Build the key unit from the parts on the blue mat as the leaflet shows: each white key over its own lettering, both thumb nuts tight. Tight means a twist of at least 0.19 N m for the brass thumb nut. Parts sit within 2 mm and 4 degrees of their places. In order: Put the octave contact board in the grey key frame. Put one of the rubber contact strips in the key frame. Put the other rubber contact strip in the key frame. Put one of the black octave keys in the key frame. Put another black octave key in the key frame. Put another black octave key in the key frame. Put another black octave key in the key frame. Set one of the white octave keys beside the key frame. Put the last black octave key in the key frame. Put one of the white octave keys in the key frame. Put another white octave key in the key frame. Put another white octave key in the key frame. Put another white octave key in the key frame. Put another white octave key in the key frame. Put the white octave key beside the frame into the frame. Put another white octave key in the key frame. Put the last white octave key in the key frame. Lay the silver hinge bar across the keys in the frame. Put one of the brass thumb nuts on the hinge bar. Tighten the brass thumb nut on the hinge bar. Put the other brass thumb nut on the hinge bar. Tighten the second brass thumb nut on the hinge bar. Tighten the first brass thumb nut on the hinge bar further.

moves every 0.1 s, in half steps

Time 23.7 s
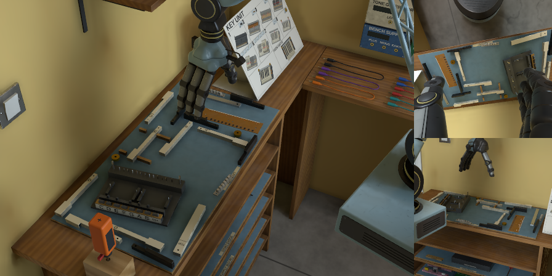C542 R503728556500600500435500424152t500408676i530590678m500590678r470590678e588590515

hold
R500504500
R500512500e500512500
R500524500e500526500
R500538500e501540498
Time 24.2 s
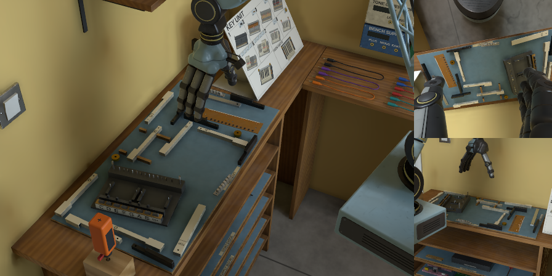C542 R503730556500600500435500424152t500408676i530590678m500590678r470590678e587592515

R500548500e500546500
R500558500e496550505
R500554500e497548503
R500550500e499546502
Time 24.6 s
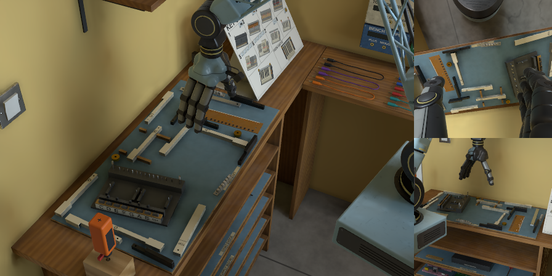C542 R503741556500600500435500424152t500408676i530590678m500590678r470590678e587602516

R500546500e500544500
R500542500e501542498
R500542500e501542498
R500540500e501542498
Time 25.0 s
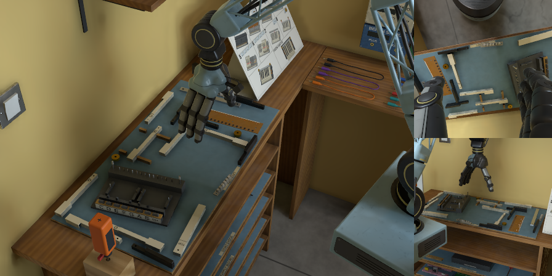C542 R503750556500600500435500424152t500408676i530590678m500590678r470590678e587610516

R502542501e500544500
R502542501e501544498
R500546500e500546500
R500546500e500546500
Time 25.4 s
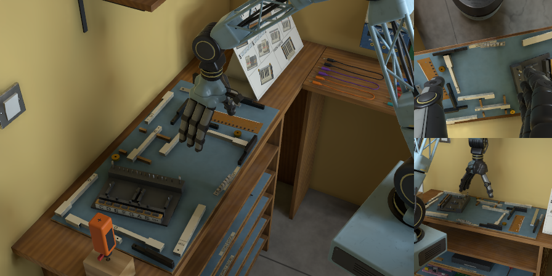C542 R503757556500600500435500424152t500408676i530590678m500590678r470590678e587619516

R500544500e500546500
R500542500e501544498
R501540498e501544498
R500536500e504542498
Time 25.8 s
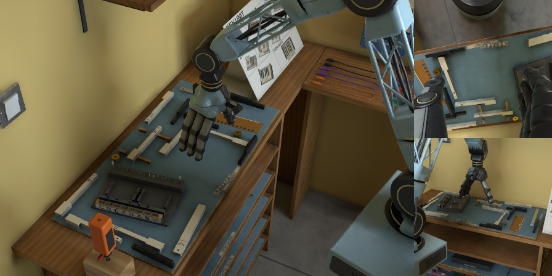C542 R503767556500600500435500424152t500408676i530590678m500590678r470590678e587628516

R500524500e505532497
R500510500
hold
hold
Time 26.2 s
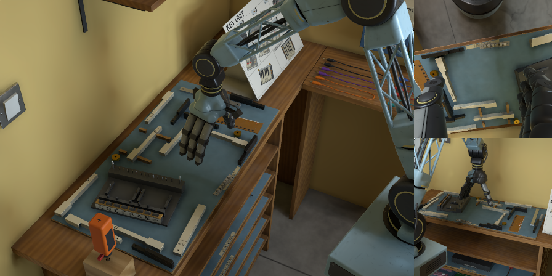C542 R503770556500600500435500424152t500408676i530590678m500590678r470590678e588632515

hold
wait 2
R502500501t500503500i500497500m500497500r500497500
R503500505t500507500i500493500m500493500r500493500
R504500511500498500500t500509500i500491500m500491500r500491500
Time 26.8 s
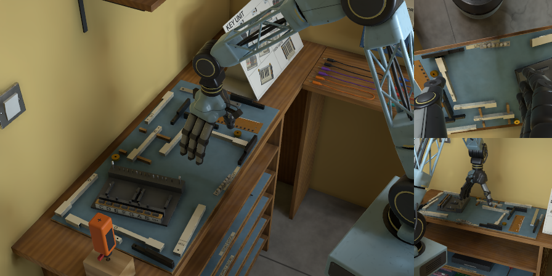C542 R503770556500600500435500424152t500410676i530588678m500588678r470588678e588632515

R506500518t500510499i500490499m500490499r500490499
R507502522500496500500t500509499i500490499m500490499r500490499
R510502528500496500500t500508500i500490500m500490500r500490500
R512500535500494500500t500507500i500490500m500490500r500490500
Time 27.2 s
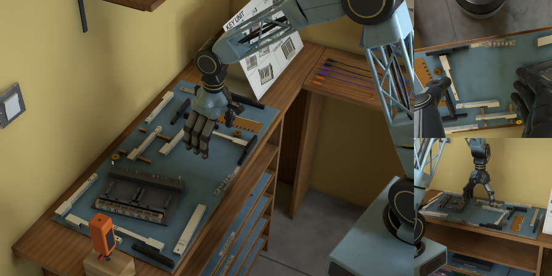C542 R505770560500600500437500423128t500422676i530573678m500573678r470573678e588633517

R514500542500494500500t500507500i500489500m500489500r500489500
R516500546500492500500t500507500i500488500m500488500r500488500
R516500548500492500500t500507499i500489500m500489500r500489500
R516500551500492500500t500508499i500489500m500489500r500489500
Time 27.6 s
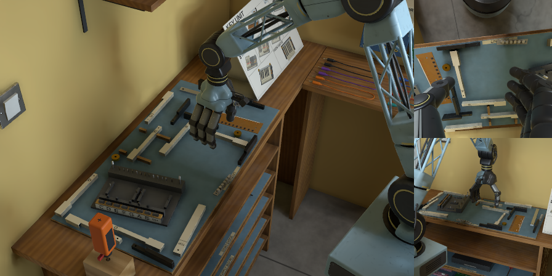C542 R508770569500600499441500420106t500430676i530560678m500560678r470560678e589634521

R519500551500492500500t500509499i500489500m500489500r500489500
R519500551500492500500t500509500i500488500m500488500r500488500
R519500551502492501500t500510500i500488500m500488500r500488500
R516500551502492501500t500511500i500488500m500488500r500488500
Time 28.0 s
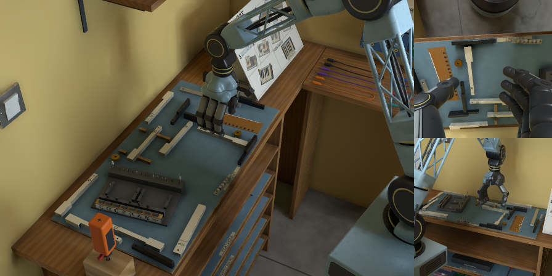C542 R512770579500600499445499416083t500440676i530546678m500546678r470546678e591635526

R518500553501492498500t500511500i500488500m500488500r500488500
R518500553501492498500t500510500i500489500m500489500r500489500
R519502551500492500500t500510500i500495500m500495500r500495500
R518500550500494500500t500511500i500496500m500496500r500496500
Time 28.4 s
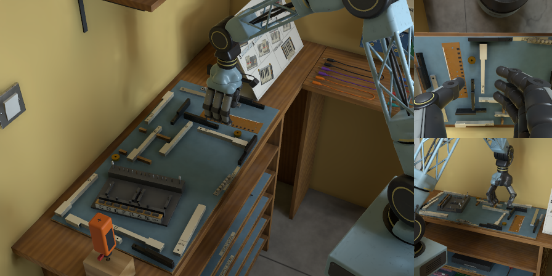C542 R515770589500600500450500413059t500452676i530534678m500534678r470534678e592637531

R518498550500494500500t500512500
R518500550500492500500t500512500
R518502550502492501500t500504499i500496499m500496499r500496499
R516506548502492501500t500501500i500499500m500499500r500499500
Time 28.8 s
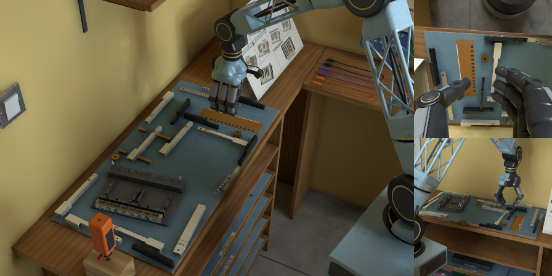C542 R519770599500600499455499411045t500463676i530532678m500532678r470532678e594640536

R514512544502494501500t500502500
R514532539500494500500t500504500i500499500m500499500r500499500
R512554532t500511498i500495499m500495499r500495499
R507568525501496498500t500501500i500501500m500501500r500501500
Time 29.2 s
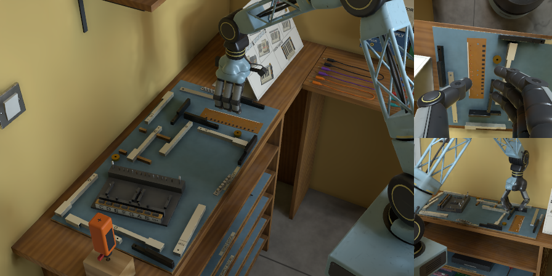C542 R522776607500600499458499409039t500467675i530529678m500529678r470529678e594644542

R506566521501496498500t500499501
R504554514t500497501
R503538508
R503518503502500501500
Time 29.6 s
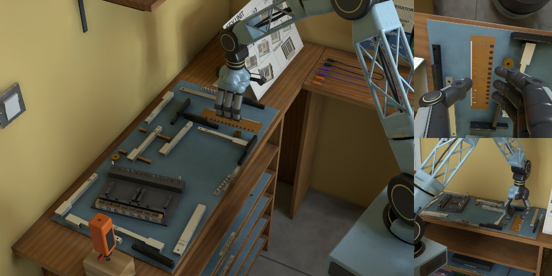C542 R523788611501600499460500408041t500467676i530531678m500531678r470531678e591649548

hold
hold
hold
hold
R499504502
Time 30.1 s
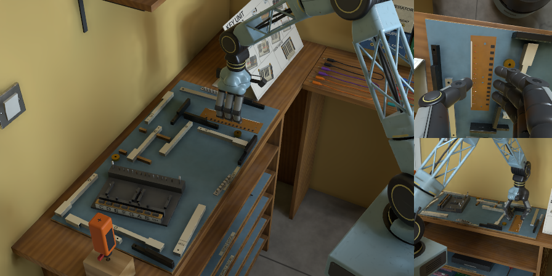C542 R523788611500600500460500408041t500466676i530531678m500531678r470531678e591649548

R499508502
R499518502499500502500
R499522502
R500526500
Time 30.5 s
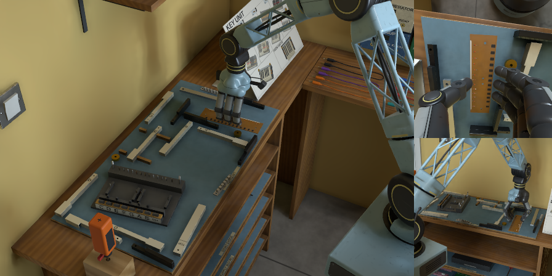C542 R523791611500600499460499408042t500466676i530531678m500531678r470531678e590651550

R500526500
R500522500
R500514500
R500506500
